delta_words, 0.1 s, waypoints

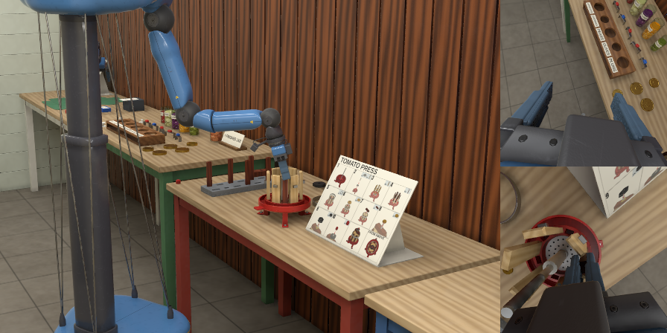R 130 727 2711, 26 96 -1, -2 0 -100, 11. L -720 477 3564, -4 74 67, 100 0 6, 94. Base. Camera 1673, 0 25 97, 100 0 0

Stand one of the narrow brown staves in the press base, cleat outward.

R down 4 tipaway 0 close 11 L right 0 tipaway 0 B500500500
